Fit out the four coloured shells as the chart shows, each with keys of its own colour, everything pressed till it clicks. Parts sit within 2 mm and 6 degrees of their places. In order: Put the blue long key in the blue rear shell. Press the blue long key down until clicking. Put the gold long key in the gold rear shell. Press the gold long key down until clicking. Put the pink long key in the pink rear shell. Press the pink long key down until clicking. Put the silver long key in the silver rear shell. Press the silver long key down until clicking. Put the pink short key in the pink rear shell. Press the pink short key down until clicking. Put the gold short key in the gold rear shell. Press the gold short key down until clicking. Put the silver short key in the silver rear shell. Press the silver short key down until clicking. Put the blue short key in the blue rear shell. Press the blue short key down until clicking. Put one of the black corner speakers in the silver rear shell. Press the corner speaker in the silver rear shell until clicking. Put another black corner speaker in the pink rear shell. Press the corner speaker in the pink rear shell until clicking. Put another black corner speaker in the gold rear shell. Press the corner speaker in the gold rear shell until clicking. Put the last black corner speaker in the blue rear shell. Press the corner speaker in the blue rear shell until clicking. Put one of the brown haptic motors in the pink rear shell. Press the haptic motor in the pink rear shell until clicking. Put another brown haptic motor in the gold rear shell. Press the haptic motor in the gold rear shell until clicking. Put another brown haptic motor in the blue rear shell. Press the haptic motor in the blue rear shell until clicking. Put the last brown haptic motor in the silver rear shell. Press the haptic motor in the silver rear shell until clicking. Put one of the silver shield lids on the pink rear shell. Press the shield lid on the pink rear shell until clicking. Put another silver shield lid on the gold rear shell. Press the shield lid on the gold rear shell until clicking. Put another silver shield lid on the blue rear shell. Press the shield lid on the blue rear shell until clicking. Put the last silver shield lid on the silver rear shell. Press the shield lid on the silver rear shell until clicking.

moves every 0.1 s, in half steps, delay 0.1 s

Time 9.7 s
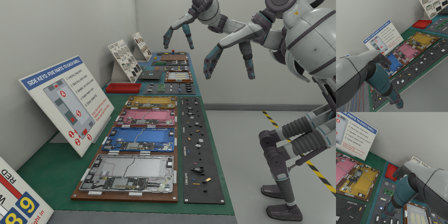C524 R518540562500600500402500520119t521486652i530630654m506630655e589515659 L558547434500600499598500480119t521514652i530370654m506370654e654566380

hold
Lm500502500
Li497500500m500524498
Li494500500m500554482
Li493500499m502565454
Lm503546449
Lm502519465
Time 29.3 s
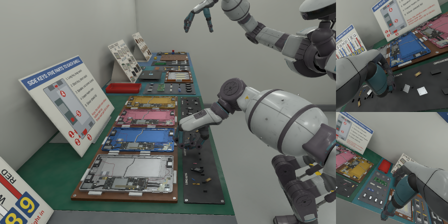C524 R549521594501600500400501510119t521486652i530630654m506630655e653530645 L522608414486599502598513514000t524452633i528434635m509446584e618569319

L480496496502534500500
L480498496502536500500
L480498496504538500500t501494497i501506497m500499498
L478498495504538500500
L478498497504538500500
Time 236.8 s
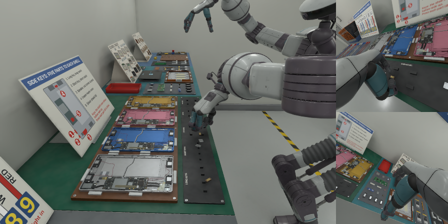C524 R549521594501600500400501510119t521486652i530630654m506630655e653530645 L539607447496600503573501568010t524463634i526420636m509446593e576531351

Re502498500 L502500506498460498500e471442557
L502500504498460498500e477434559
L502498504498460500500e479444556
L504502504498460498500e479474550
L500500504498462498500e483472546
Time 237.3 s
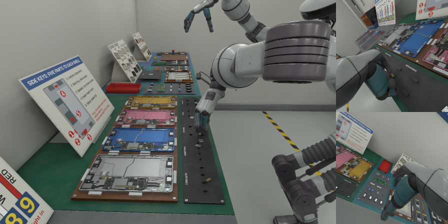C524 R549521594500600500400500510119t521486652i530630654m506630655e653530645 L540607448495600501544501590010t524463634i526420636m509446593e569520364

L500502502498462498500e485474544
L500500504498460500500e487472540
L506504510498466498500e489454552
L513512528500482494500e496400590
L513512532500494494500e513344624
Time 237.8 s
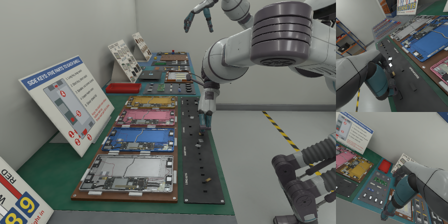C524 R549521593501600500400501510119t521486652i530630654m506630655e653530645 L540609449496600499512502599010t524463634i526420636m509446593e566512375

L506504512500496498500e539324643
L488486484500488504500e561330635
L483482476500486506500e550390589
L488486486500490502500e523456535
L498502494500492498500e500500504
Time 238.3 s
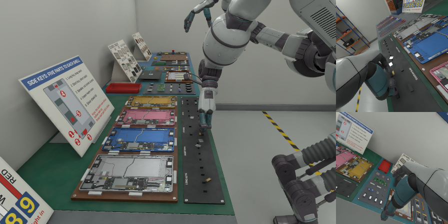C524 R549521594500600500400500510119t521486652i530630654m506630655e654530645 L540608449495600498504502600010t524463634i526420636m509446593e574474407

L498504500500494500500e496506498
L500502502500496500500
hold
hold
hold
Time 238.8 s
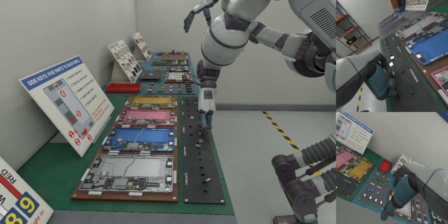C524 R549521594501600500400501510119t521486652i530630654m506630655e653530645 L540609449496600498500502600010t524463634i526420636m509446593e574474407

hold
hold
L492500490500488500500e502496512
L486502480498480498500e502494512
L486506480500484498500e496506500
